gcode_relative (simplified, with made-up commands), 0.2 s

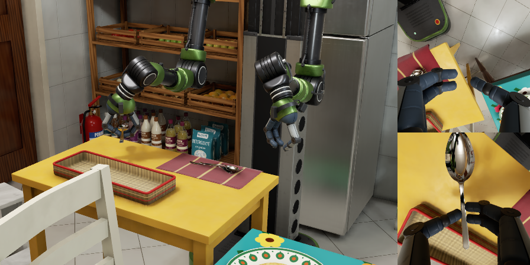R 547 -234 80, -6 -6 -100, -64 77 -1, 4, tips 0 -11 129, 12 10 131, -12 10 130. L 455 293 121, 0 0 -100, 46 89 0, 21, tips 0 20 129, 12 -18 131, -12 -18 131. Base. Camera 1774 865 666, -79 -52 -33, -55 84 0

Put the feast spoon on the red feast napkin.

T1 G91 G1 X-15.6 Y43.9 Z0.2 A0.1 B0.1 C7.9 S0.0
T2 G91 G1 X0.0 Y0.0 Z0.0 A0.0 B0.0 C0.0 S20.7
